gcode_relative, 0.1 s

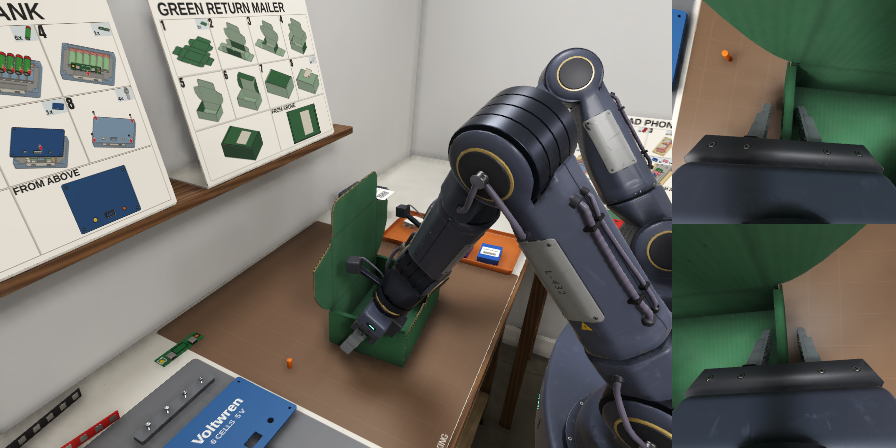R 518 -107 26, 52 4 -85, 7 -100 0, 36. L 502 120 27, 52 4 -85, 8 -100 0, 36. Base. Camera 192 696 593, 46 -77 -45, -86 -52 0

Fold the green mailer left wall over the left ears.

T1 G91 G1 X-4.3 Y0.6 Z15.4 A0.1 B1.6 C0.0 S36.5
T2 G91 G1 X-4.8 Y-1.3 Z14.8 A0.1 B1.9 C0.1 S36.5
